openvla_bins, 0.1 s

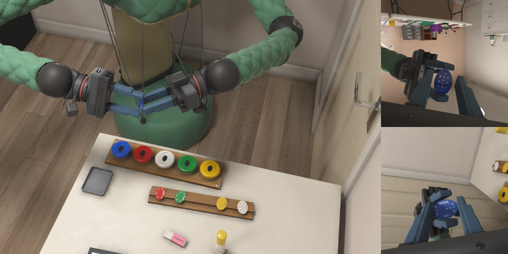R -130 -56 1078, 96 28 -3, -23 84 50, 39. L -110 -54 1087, -92 36 -15, 34 55 -76, 36. Camera 1101, 1 -63 -78

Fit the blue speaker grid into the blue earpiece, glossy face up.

128 128 128 128 128 128 84 128 128 128 128 128 129 57
